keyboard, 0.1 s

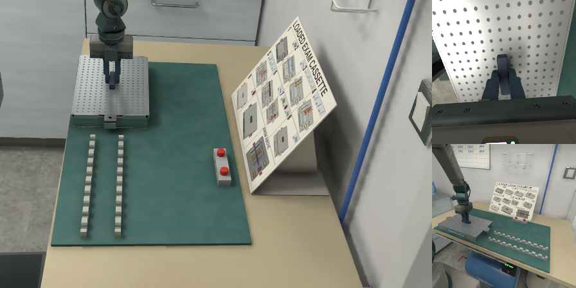R -196 883 1402, 1 100 -1, 99 -1 10, 16. Base. Camera 949, 6 61 79, 99 -10 0

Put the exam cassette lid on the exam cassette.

> f1 x16
